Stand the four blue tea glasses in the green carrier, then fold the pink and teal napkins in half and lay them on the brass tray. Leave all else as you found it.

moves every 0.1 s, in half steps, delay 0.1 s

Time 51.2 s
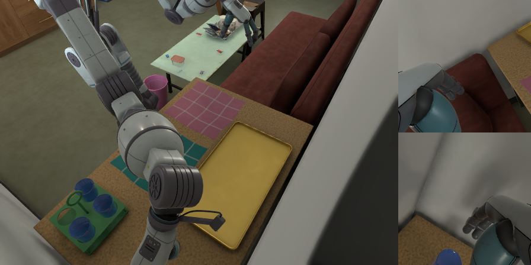C550 R474663281500600500443500418086t521505653i530611655m505611654e435632403 L540653516499600500411499546119t521514652i530370654m506370654e467662608

R502518500t500502500i500499500m500498500
R504536499i500500499m500499500
R504556499t500505500i500497500m500498500
R504562499500500498500t500502500i500498500
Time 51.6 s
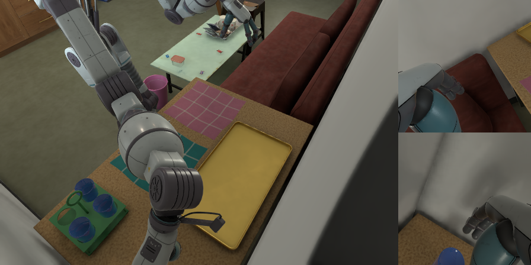C550 R474667281500600500443500418084t521506653i530610655m506610654e434633403 L540653516499600500411499546119t521514652i530370654m506370654e466662608

R502562500t500503500i500497500m500498500
R502554500t500499500i500499500m500499500
R500542502
R500530502t500499500i500501500
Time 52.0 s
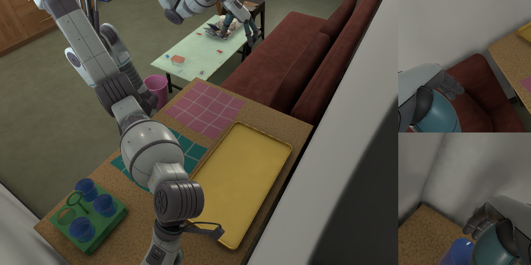C550 R475679281500600500443500418079t521509653i530607654m506608654e433635404 L540653516499600500411499546119t521514652i530370654m506370654e467662608

R500516500
R500506500
hold
hold
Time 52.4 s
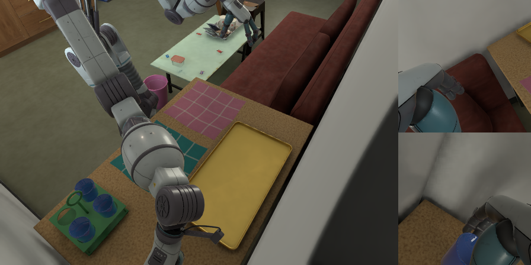C550 R475684281501600500443500418080t521508653i530608654m506608654e432635404 L540653516499600500411499546119t521514652i530370654m506370654e467662608

Rt500503500i500496500m500497500
Rt500504500i500495500m500495500
Rt500504500i500495500m500495500
Rt500504500i500495500m500495500
Rt500504500i500495500m500495500
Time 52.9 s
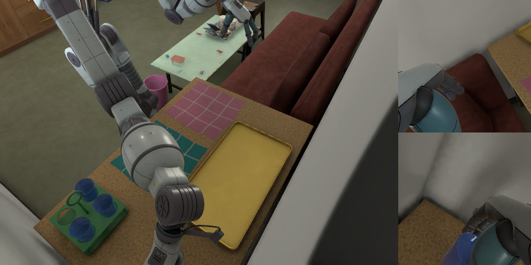C550 R475684281501600500443500418073t521511653i530604654m506604654e432636404 L540653516499600500411499546119t521514652i530370654m506370654e467662608

Rt500504500i500495500m500495500
Rt500504500i500495500m500495500
Rt500504500i500495500m500495500
Rt500504500i500495500m500495500
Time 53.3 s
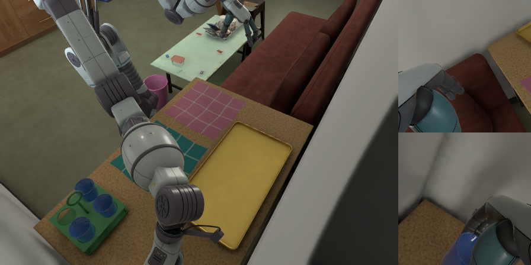C550 R475684281501600500443500418064t522515653i530599654m506599654e432636404 L540653516499600500411499546119t521514652i530370654m506370654e467662608

Rt500504500i500495500m500495500
Rt500504500i500495500m500495500
Rt500504500i500501500m500495500
Rt499500500i500501500m500495500
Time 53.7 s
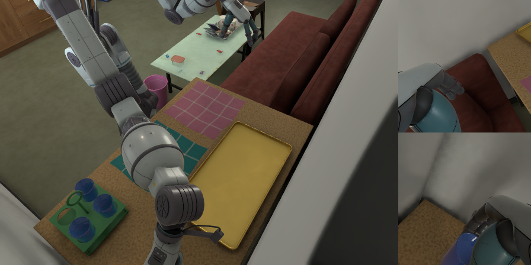C550 R475684281501600500443500418053t522519653i530593655m506593654e432635404 L540653516499600500411499546119t521514652i530370654m506370654e467662608

Rt500501500i500499500m500499500
Rt500505499i500495499m500499499
Rt501511499i500493499m500498499
Rt501513498i500492499m500496499
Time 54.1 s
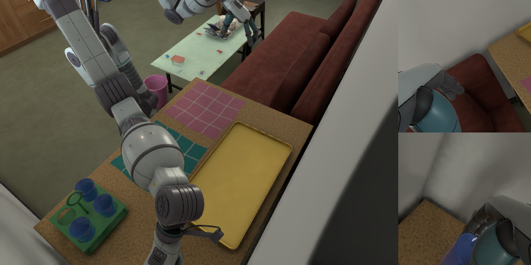C550 R475684281501600500443500418050t522520653i530592654m506591654e432635404 L540653516499600500411499546119t521514652i530370654m506370654e467662608

hold
Ri500491499m500495499
hold
hold
R500478500t500512499
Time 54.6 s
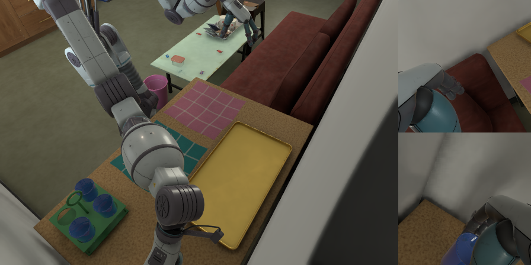C550 R475684281501600500443500418048t522522653i530591655m505590654e432636404 L540653516499600500411499546119t521514652i530370654m506370654e467662608

R496454501500498500500
R481430509500492500500
R459424523500484500500
R439428535500474500500
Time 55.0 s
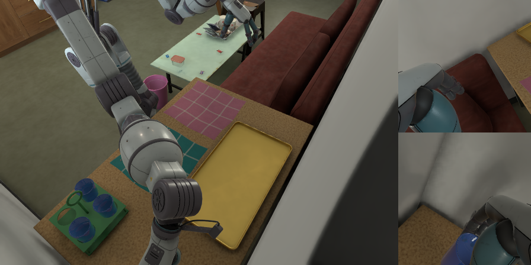C550 R474675282501600500445500416049t521521653i530591655m505590654e432637405 L540653516499600500411499546119t521514652i530370654m506370654e467662608

R424438543502468502500
R417444547502466502500
R416444545502464502500
R416444545502464500500
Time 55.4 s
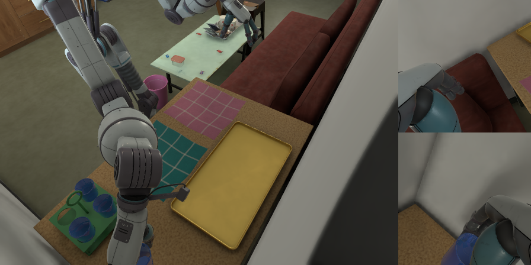C550 R459661291501600499464500407048t521521653i530591655m505590654e421649412 L540653516499600500411499546119t521514652i530370654m506370654e466662608

R415444547502464500500
R415446547502464502500
R415448547502464502500
R412450545502464502500e428518494
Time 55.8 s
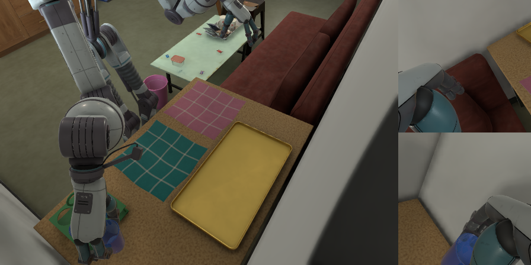C550 R442649301500600499490499400048t521521653i530591655m505590654e408657416 L540653516499600500411499546119t521514652i530370654m506370654e466662608

R410452546502466500500
R409456548504474499500
R407460548504482499500
R407468548504486501500
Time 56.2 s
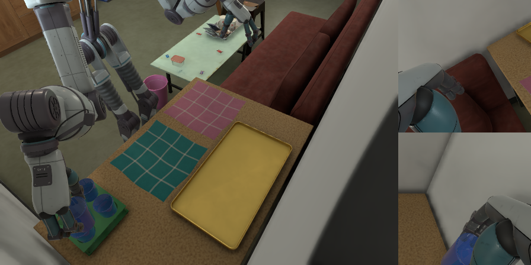C550 R423639311500600499514499401048t521521653i530591655m505590654e393661416 L540653516499600500411499546119t521514652i530370654m506370654e467662608

R405474549502488502500
R405488549502490500500
R406508546502492500500
R427546537504500499500
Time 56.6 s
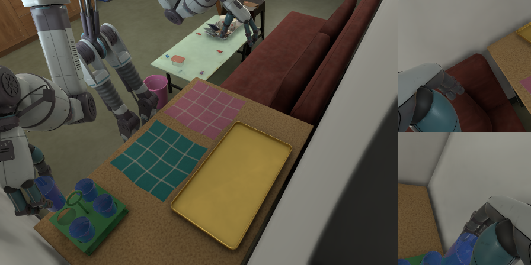C550 R404634321500600499523499403048t521521653i530591655m505590654e382664419 L540653516499600500411499546119t521514652i530370654m506370654e467662608

R451580525504508501500
R479602510502514502500
R498604500500514502500e459526572
R504594497500514500500e424518556
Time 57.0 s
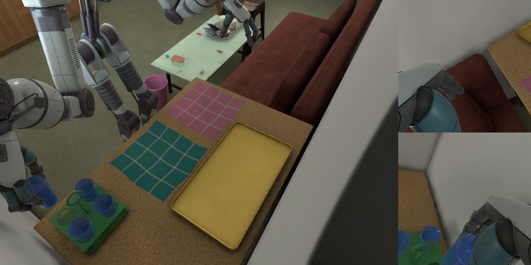C550 R392648327500600500520500402048t521521653i530591655m505590654e377670433 L540653516499600500411499546119t521514652i530370654m506370654e466662608

R501580496500512500500e430510542
R502560498500508500500e448504529
R504540499500506500500e454500518
R502522500e467500510
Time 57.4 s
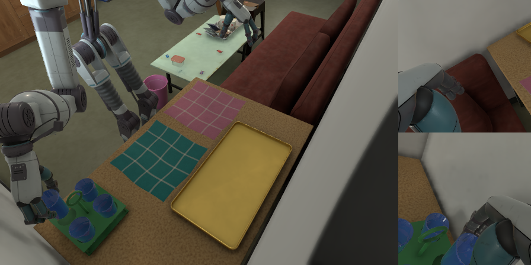C550 R393665326500600500511500401048t521521653i530591655m505590654e364673442 L540653516500600500411500546119t521514652i530370654m506370654e467662608

hold
R500500500
hold
R500502500
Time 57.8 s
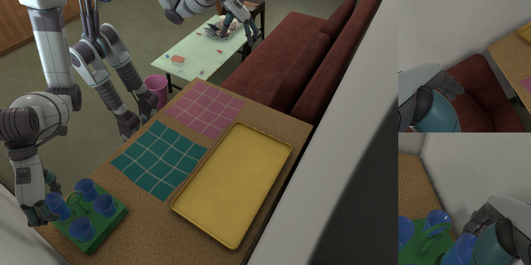C550 R393668326500600500510500400048t521521653i530591655m505590654e360672443 L540653516499600500411499546119t521514652i530370654m506370654e467662608

R502514500
R504530501
R502540502e473502519
R500544502e450496515
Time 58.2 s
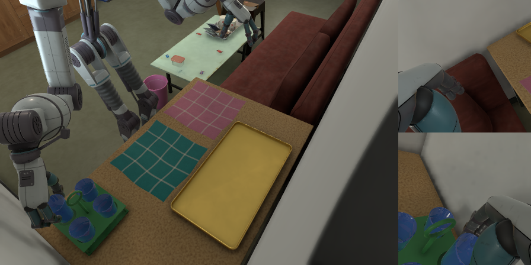C550 R394672326500600501510501400048t521521653i530591655m505590654e360673445 L540653516499600500411499546119t521514652i530370654m506370654e467662608

R498540500e460498515
R500536500
R500528500
R502518500
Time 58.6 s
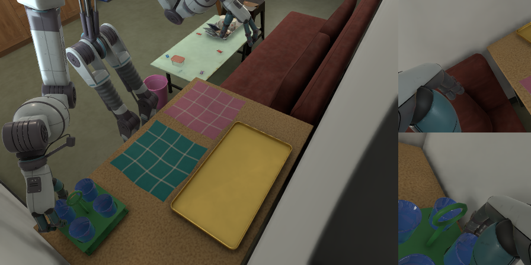C550 R394680326500600501510501401048t521521653i530591655m505590654e353673448 L540653516499600500411499546119t521514652i530370654m506370654e467662608

R500508500
hold
Rt502512498i499492499m501496499
hold
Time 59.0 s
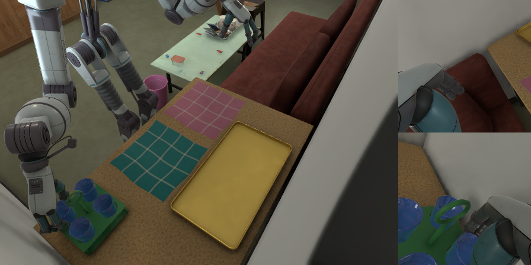C550 R394681326500600500510500401048t521521653i530591655m505590654e353673449 L540653516499600500411499546119t521514652i530370654m506370654e467662608

R500506500t502509499i499494499m501497499
Rt500503500i500498500m500499500 L499502496
Rt499500500i501500500m499500500 L497504492
Rt499499500i501501500m499501500 L496506490500502500500
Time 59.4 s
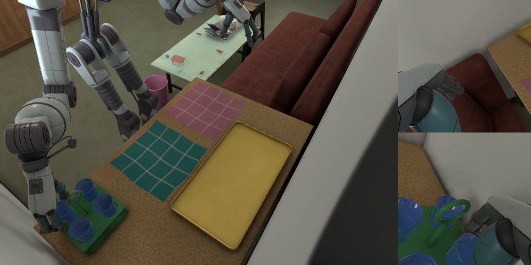C550 R394681326500600500510500401049t522521653i529591655m506590654e353673449 L540653516499600500411499546119t521514652i530370654m506370654e467662608

L496508489
R500498500t500499500i500501500m500502500 L496510487
R500492500t500497500i500503500m500503500 L495510485500502500500
R500476500t500493500i500508500m500508500 L493512483
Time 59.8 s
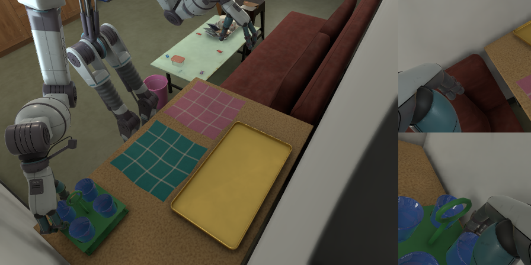C550 R394682326500600500510500401052t521519653i530593655m505592655e353673449 L539655513499600500412499547119t521514652i530370654m506370654e466663607

R500458500t501492500i500510500m500511500 L493514481500502500500
R500430500t501491500i500511500m501512500 L492516479500502500500
R500408502i500508500m501509500 L492516477
R507396507t500497500 L490518475500504500500
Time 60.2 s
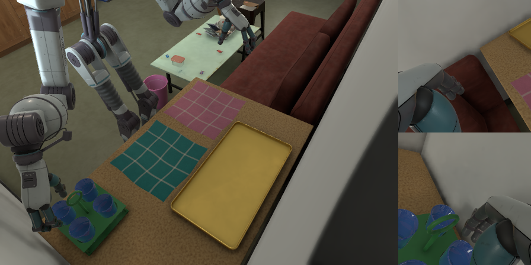C550 R394671326500600500510500400073t521511653i530604655m506604655e353672445 L537658509499600501412499548119t521514652i530370654m506370654e465664605

R517398517 L489518473
R533408537500496500500 L490520475500504500500
R548424555500490500500 L490520475
R562450568502486500500 L490518475498502500500
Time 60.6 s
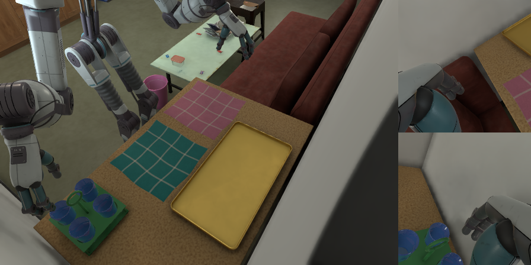C550 R399650332500600499512499401078t521509653i530607655m506607655e355669436 L535662503499600501414499551119t521514652i530370654m506370654e464665602

R570472575502484500500 L490518475498504498500
R574492579502482500500 L492518475
R575498583502480500500 L490518475500502500500
R575500583502482500500 L489518473500504500500
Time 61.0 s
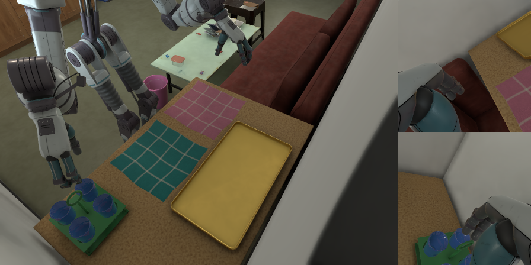C550 R413645348500600499524499403078t521509653i530607655m506607655e359671437 L533666498500600500415500552119t521514652i530370654m506370654e462666600

R575502583502482500500 L489518473
R575502583502482500500 L490520475500502500500
R575502583502480500500 L490518475498502500500
R575500581502482500500 L492518475498504500500
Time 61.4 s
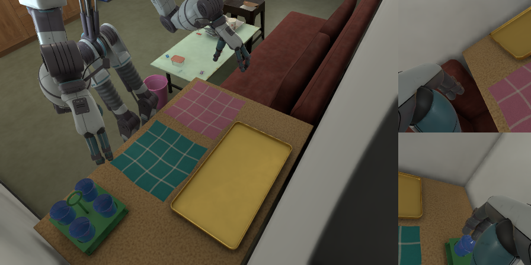C550 R429645365500600499536499407078t521509653i530607655m506607655e363673443 L530670492500600501416499554119t521514652i530370654m506370654e461668596

R575500581502482500500e505500503 L490518475500504500500
R575504581502482498500e488496490 L490518475
R573510581502482498500e498500498 L490518475500502500500
R572520579502482500500e516508520 L490518477500504500500
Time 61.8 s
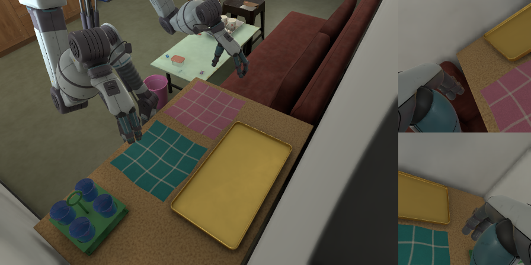C550 R445645382500600499548499412078t521509653i530607655m506607655e364673444 L528674487500600501417499556119t521514652i530370654m506370654e460669594

R572526579502480500500e520508531 L494514479
R570538577502480498500e497504521 L495514481498502500500
R567548574502482498500e478500502 L491514481498502500500
R562556568502482498500e477500506 L491510481
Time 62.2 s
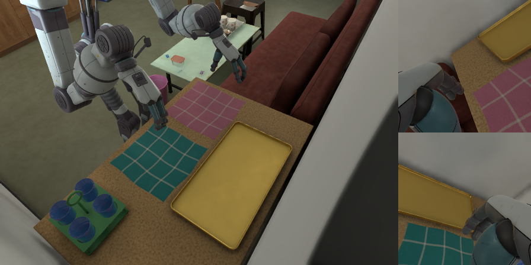C550 R459651397499600499558499419078t521509653i530607655m506607655e366674448 L527677483500600500418499557119t521514652i530370654m506370654e459670591

R560560565502482498500e486502523 L493510483500502498500
R558568565502482498500 L496512487
R558568565502482498500 L496512489500502500500
R557568563502482498500e490502512 L496510489
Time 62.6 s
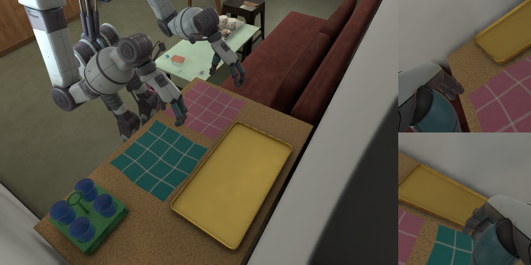C550 R473665412499600499570500428078t521509653i530607655m506607655e363675451 L525680479500600500419500558119t521514652i530370654m506370654e458670589

R555566560502482498500e489498494 L496506489500502500500
R547560551502484498500e491496483 L496506489
R540550544502488498500e497496492 L496504490
R530538533500492498500 L497506494
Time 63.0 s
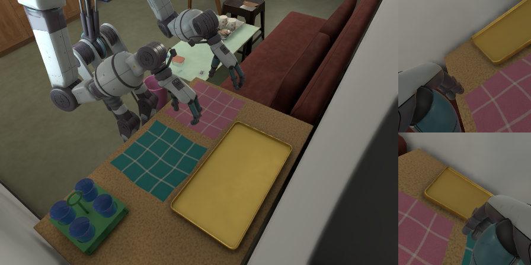C550 R483677423500600499577500436078t521509653i530607655m506607655e362675451 L525681477500600501419500559119t521514652i530370654m506370654e458671588

R522526525500494498500 L497504496
R510514512502496500500 L498504498
hold
hold
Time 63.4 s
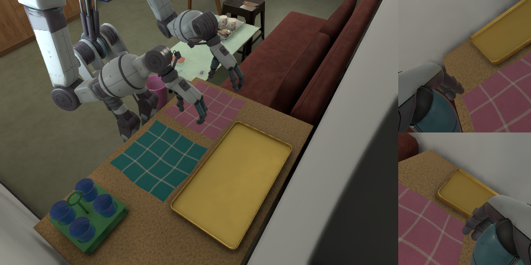C550 R488683429500600500580500440078t521509653i530607655m506607655e363675452 L524682476500600500419500559119t521514652i530370654m506370654e457671587

hold
hold
Li499500500m500508500
Li496500500m500532494
L500500500500502500500i493500499m501562471
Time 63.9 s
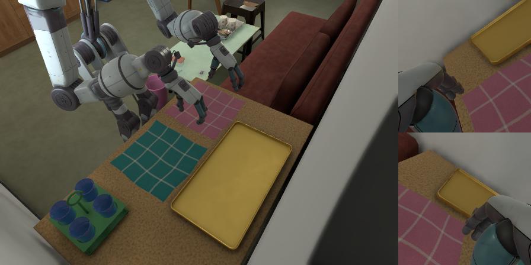C550 R488683429500600500580500440078t521509653i530607655m506607655e363675452 L524682476500600500419500559119t521514652i530370654m506371654e457671587

Li493500499m502565445
Lm502541451
hold
Lm501503491
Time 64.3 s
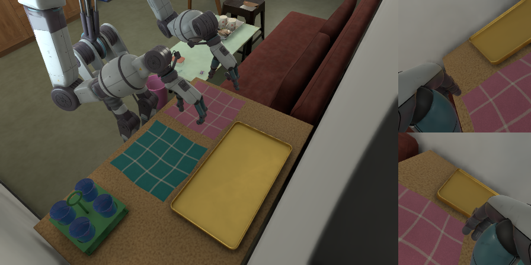C550 R488683429500600500580500440078t521509653i530607655m506607655e362675452 L524682476500600500420500560087t521514652i522371653m508443606e457671588

Lm501501493
hold
Ri499501500
Rt500496501i498506501m500488496
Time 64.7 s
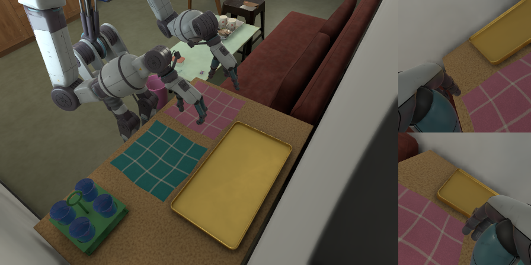C550 R488683429500600500580500440078t521509653i530607655m506607655e362675452 L524682476500600500420500560085t521514652i522371653m509445594e457671588

Rt500488501i495513501m500467482
Rt500483500i493517499m501455460
Rt500482498i493515497m502462448
Ri496509497m502479462
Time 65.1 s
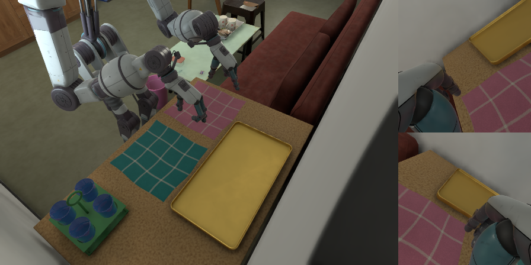C550 R488683429500600500580500440080t521498654i526620656m506575636e362675452 L524682476500600500420500560085t521514652i522371653m509445593e457671588

Rm501493482
Rm501498492
Rm500500494
hold
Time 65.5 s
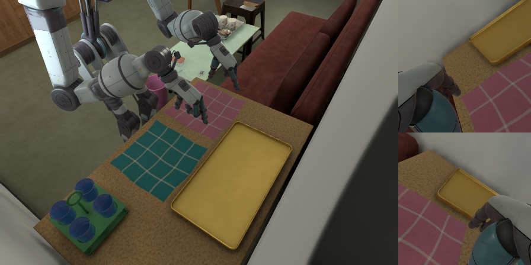C550 R488683429500600500580500440085t521487652i522629653m508554598e362675452 L524682476500600500420500560085t521514652i522371653m509445593e457671588

Rm500500498
hold
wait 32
R502504502t500508501i500490502 L500504498t500497501i500510502
R502508502t500511501i500487502 L497508496t500493501i500514502
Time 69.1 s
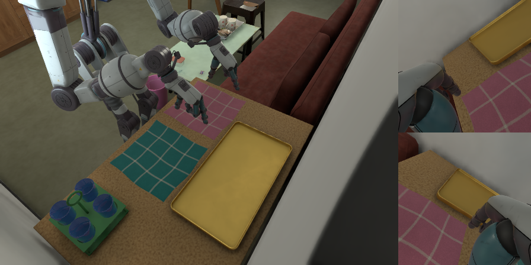C550 R488683429500600500580500440085t521487652i522629653m508555593e362675452 L524682476500600500420500560085t521514652i522371653m509445593e457671588

R503512504500500502500t500513501i500485501 L497512496500498502500t500490501i500516501
R505514503t500512500i500488500 L497514496t500489500i500512500
R505516503502498502500t500511500i500489500 L497518494502500502500t500490500i500511500
R505518503502498502500t500511500i500490500 L495520495503500504500t500490500i500510500
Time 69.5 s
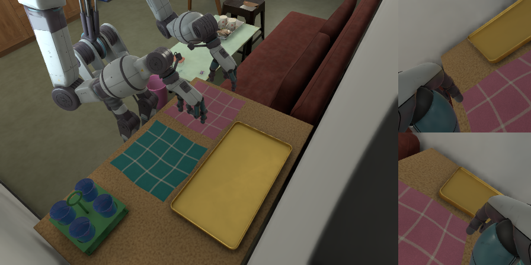C550 R489685429499600500580501440060t521502653i522611654m508555593e363675452 L523685475499600501419499559064t522502653i522389654m509445593e456671587

R505518503502500502500t500511500i500489500 L495518495t500489500i500511500
R505516505503500504500t500512500i500489500 L495518497t500489500i500511500
R505514505t500511500i500489500 L497516496500500502500t500488500i500511500
R505514503t500510500i500495500 L497516496t500488500i500505500
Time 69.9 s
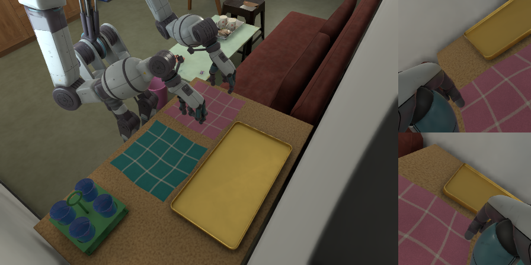C550 R490689430497600502581504441040t521516653i522598655m508555593e363675453 L522689474497600502419497559045t522489653i522403654m509445593e455672586

R502516502500500502500t500508500i500495500 L497514496500498502500t500489500i500504500
R500514502t500501500i500497500 L497514496502498502500t500496500i499500500
R500512502t500508499i501487498m500500497 L500514498t500497500i501508500m500500499
R500512502t500499500i500498500m500499500 L500512498t500501500i500501500m499500500
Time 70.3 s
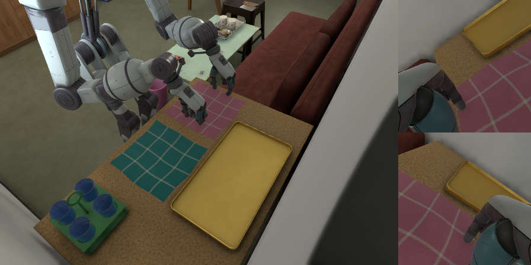C550 R490692431496600502580505441029t521523653i522592655m508554593e364675454 L522692474496600503419495559032t522479653i522407654m509445593e454672585

R502510500t500502500i500498500m500500501 L498510500t500497500i500502500
R502508500i499505501m500500502 L498510500t500497500i500502500
R500508500 L500510500t501487498i502512498m500500497
R498508500 L500508500t500498500i500499500m501500500
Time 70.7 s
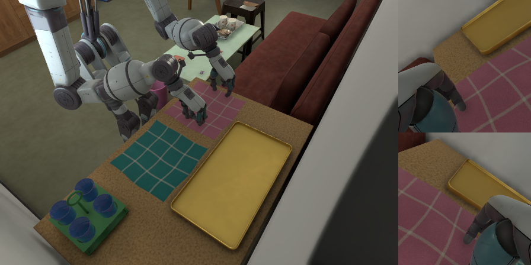C550 R491694431496600502581505441026t521525653i522589655m509554593e363675454 L522694474496600503419495559028t522476653i522411655m508446593e454672585

R500506500 L500506500t499500500
R500506500 L500506500t499504501m500500502
R500504500 L500504500
R500504500 L500504500
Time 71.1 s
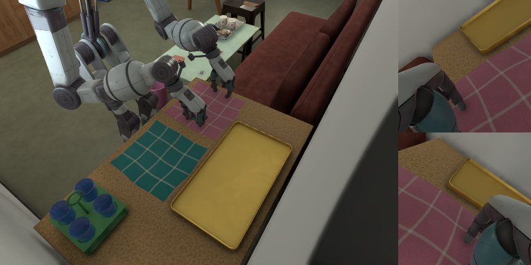C550 R490695431496600502581505441026t521525653i522590655m509554593e363675454 L522695474496600503419495559026t521474653i522410655m509446593e453672586

hold
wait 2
R500502500
R500504500 L500504500
L500506500
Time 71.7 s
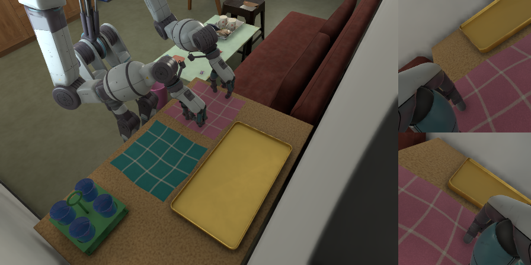C550 R491696431496600502580505441026t521525653i522590655m509554593e363675454 L522696474496600503419495559027t521475653i522410655m508446593e453672586

R500506500 L500506500
L502504500
L500506500
L500506500
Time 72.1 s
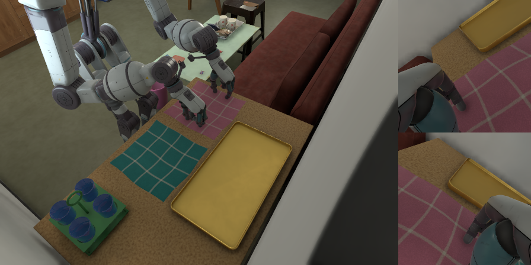C550 R491696431496600502580504441026t521525653i522590655m509554593e362675455 L522697474496600503419495559026t521475653i522410654m508446593e453672586

Li499499500
hold
hold
R496504503 L498504502
R491504506 L493504505i499499501
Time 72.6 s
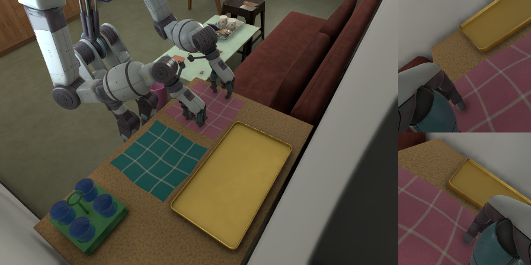C550 R491696431497600502581504441026t521525653i522590655m509554593e362675455 L522697474497600502419496559026t521475653i522410654m508446593e452672586

R486506511 L486504511
R478506516 L480506516
R473504519i501495500 L475506520
R473504519i501493500 L471504521i500506499
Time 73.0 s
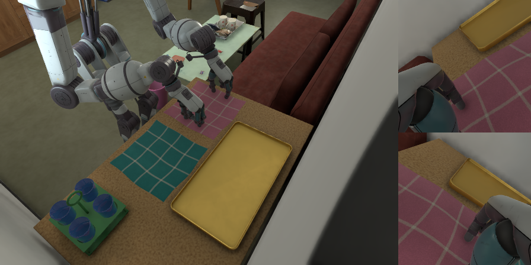C550 R488696433497600502581504441029t521525653i521595655m509554593e359675456 L519696475497600502419496559029t521475653i521405656m508446593e450672588

R473504519i501493499 L473504521i501507499
R475504519i501492499 L475504520i501507499
R480504516 L480504516i500506499
R489502508i500495500 Li500506499
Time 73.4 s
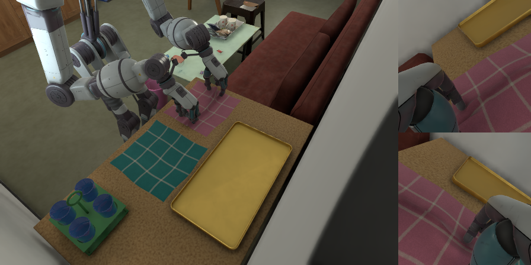C550 R483696436497600502581504441027t521526653i522591655m509554593e354675459 L514697479497600502419496559027t521475653i522408655m508446593e446673593

R496502503
Ri500497500 Li500504500
L498502500i500503500
Ri500496500 Li500502500
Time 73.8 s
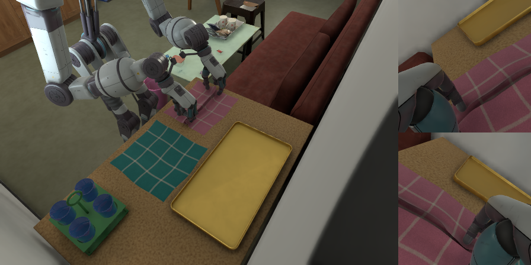C550 R481696437496600502581504441025t521526653i522588655m509554593e353674459 L513697480497600503419496558026t521475653i522412654m508446593e445672594

Rt500504500i501495500 L498504500500502502500t500496500i500503500
R500504500502498500500t500507500i501494500 Lt500493500i501506500
Rt500510500i501494500 Lt500490500i501509500
Rt500509500i501494500 Lt500495500i501505500
